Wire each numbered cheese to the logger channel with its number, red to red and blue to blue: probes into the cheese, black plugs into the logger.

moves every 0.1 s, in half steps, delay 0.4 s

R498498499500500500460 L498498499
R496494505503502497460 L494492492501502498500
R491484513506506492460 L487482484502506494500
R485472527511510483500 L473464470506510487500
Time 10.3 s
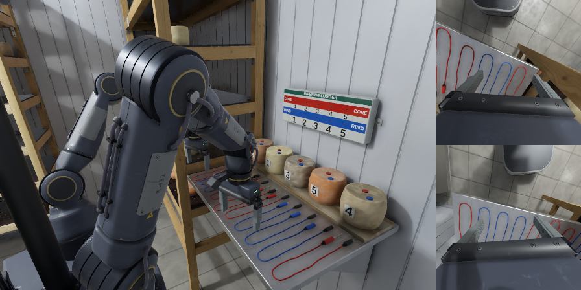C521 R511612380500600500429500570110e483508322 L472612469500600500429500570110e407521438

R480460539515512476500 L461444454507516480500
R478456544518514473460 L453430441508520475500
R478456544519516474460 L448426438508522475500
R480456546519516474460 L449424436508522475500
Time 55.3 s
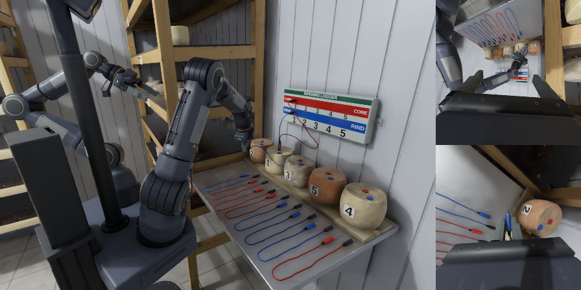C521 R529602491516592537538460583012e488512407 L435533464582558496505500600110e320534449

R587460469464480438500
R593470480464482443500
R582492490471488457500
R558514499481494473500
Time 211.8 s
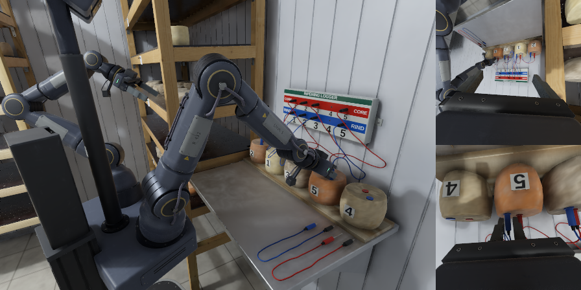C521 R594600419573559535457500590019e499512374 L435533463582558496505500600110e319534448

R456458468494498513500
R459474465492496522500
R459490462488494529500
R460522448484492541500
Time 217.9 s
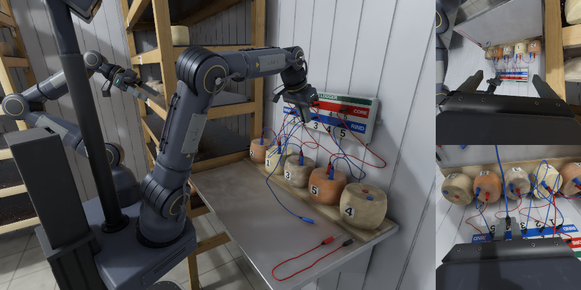C521 R578556440543586526454496589010e491508375 L435533463582558496505500600110e319534448

R527514512
R525510511
R518508507
R507504504
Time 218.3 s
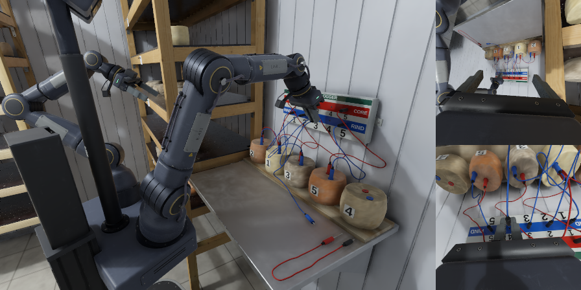C521 R586559444551582525456500590010e494509380 L435533463582558496505500600110e319534448

R500500500501500498500
R498498499
hold
hold
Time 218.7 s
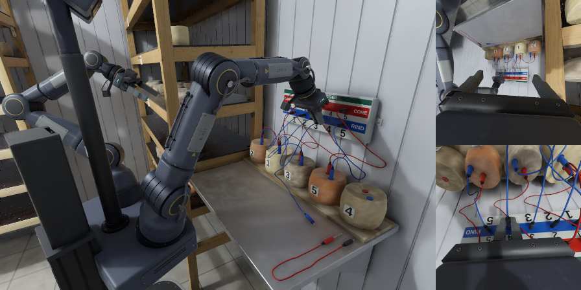C521 R591561446551582525456500590010e498511384 L435533464582558496505500600110e319534448

hold
hold
R506498502
R516498506
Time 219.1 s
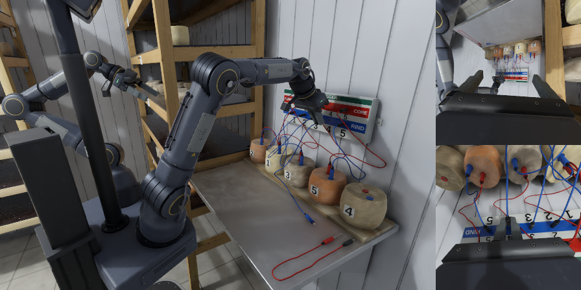C521 R591561446552582525456500590011e498511384 L435533463582558496505500600110e319534448

R521498510
R521500510
R519498508
R518498507
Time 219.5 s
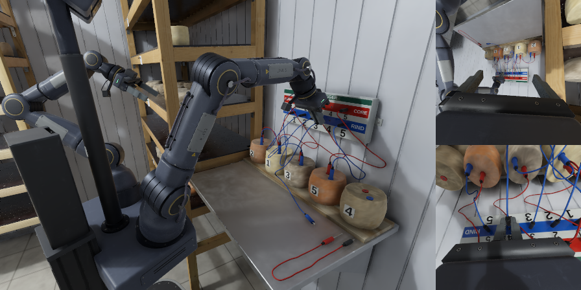C521 R592561447552582525456500590010e499512384 L435533463582558496505500600110e319534448

R518496507
R519498508
R522496511501500496500
R525494511504500493500
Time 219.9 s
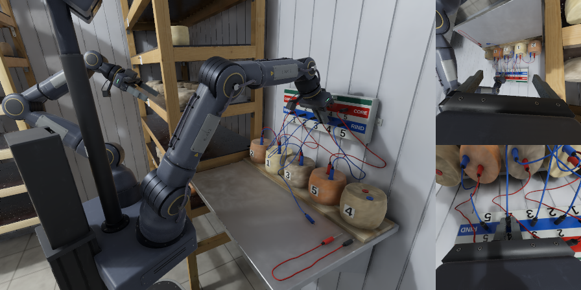C521 R596561449552582525456500590010e502514388 L435533464582558496505500600110e319534448

R528492513505500491500
R532492514
R535492514
R528494513
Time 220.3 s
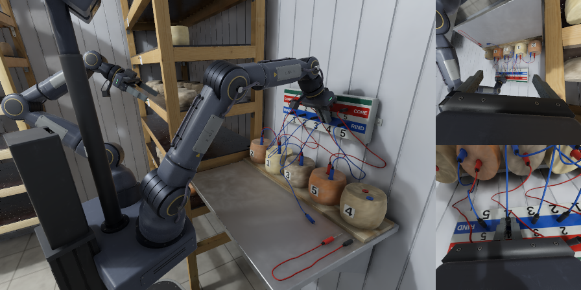C521 R599561450552582525456500590011e505516391 L435533463582557496505500600110e319534448

R506498502502500494500
R494502495501500498500
R490502494500500500500
hold
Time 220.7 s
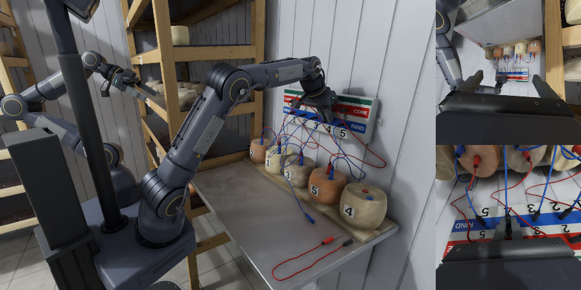C521 R601560451552582525456500590012e507517393 L434532463582557496505500600110e319534448

hold
hold
R491502495499500504510
R491502495499500504508
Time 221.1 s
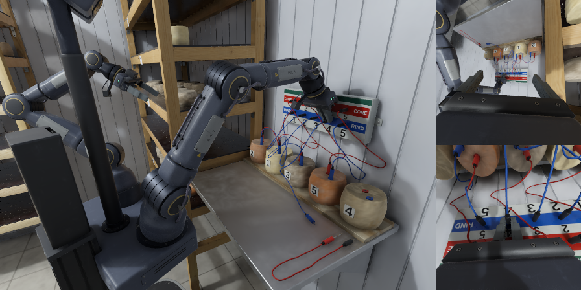C521 R601560451553581526456500590011e505516391 L435533464582558496505500600110e320534448

hold
hold
hold
hold
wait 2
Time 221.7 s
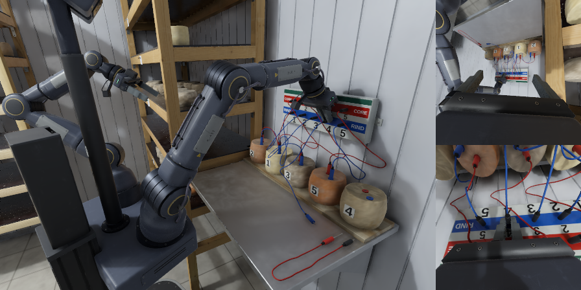C521 R600560451553581526456500590011e505516391 L435533464582558496505500600110e319534448

hold
hold
hold
hold
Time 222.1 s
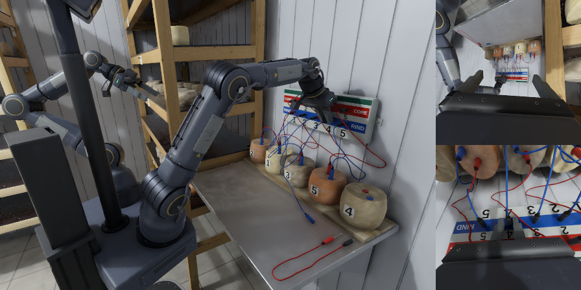C521 R600561450552582525456500590019e505516391 L435533463582558496505500600110e319534448

R498496499
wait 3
R476506488
R458510478500500500481
R464506480
R485502493
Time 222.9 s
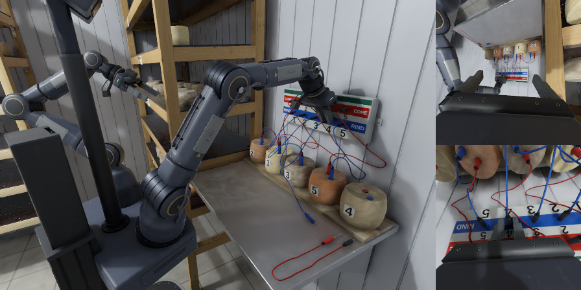C521 R600561450552582525456500590019e505516391 L435533464582558496505500600110e319534448

hold
hold
hold
R500498500
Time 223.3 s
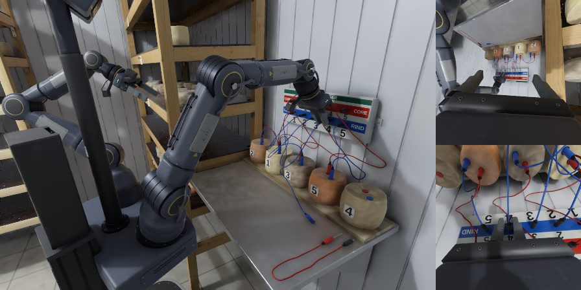C521 R594562447552582525456500590019e501513386 L435533463582558496505500600110e320534449

R507496504500500497500
R519494508502500494500
R528494513504500493500
R537494515
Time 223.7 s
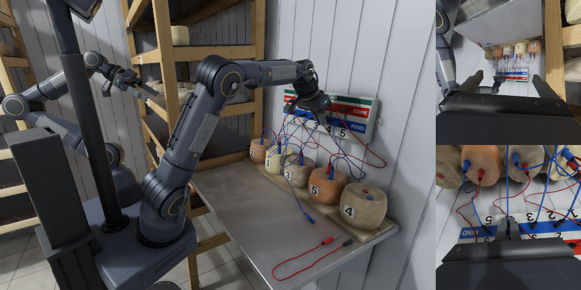C521 R594562447552582525456500590007e501513386 L435533463582558496505500600110e319534448

R537494515505500491500
hold
R523496509505500491500
R512498502502500494500
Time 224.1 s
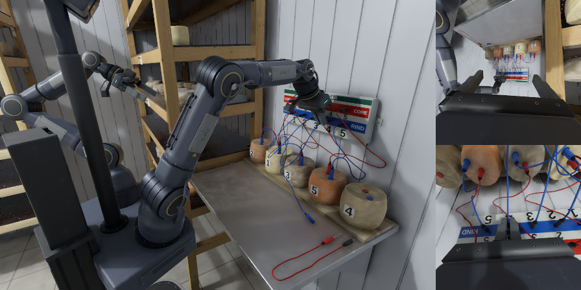C521 R594562448552582525456500590007e502514387 L434532463582557496505500600110e319534448

R501500498503500497500
R494500495501500498500
R493500496
hold
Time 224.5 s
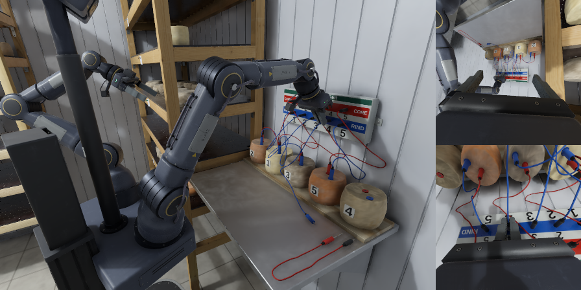C521 R594562448551582525456500590007e502514388 L434532463582557496505500600110e320534449

hold
hold
R494500495499500502512
hold
